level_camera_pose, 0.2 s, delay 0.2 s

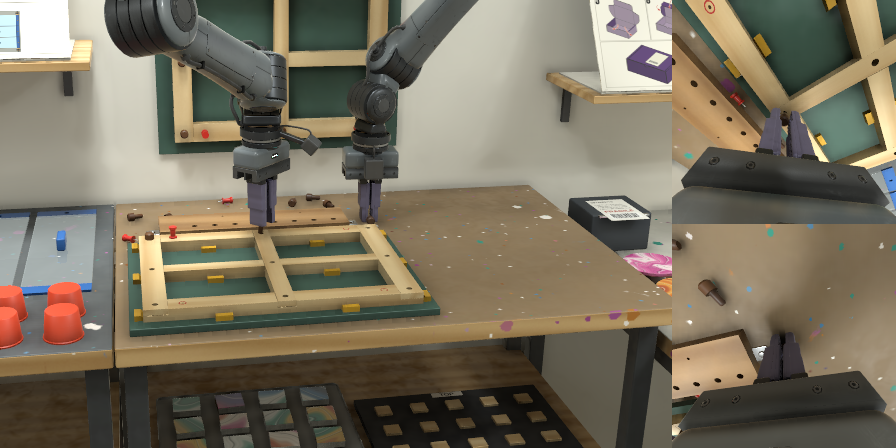R 69 595 1743, 0 100 0, 99 0 15, 7. L -114 548 1586, 0 100 -1, -52 -1 -85, 14. Base. Camera 608, 1 33 94, 100 -2 0
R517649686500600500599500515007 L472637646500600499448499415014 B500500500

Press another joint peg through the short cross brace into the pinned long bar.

R517649686500600500599500515000 L471638646500600500448500415000
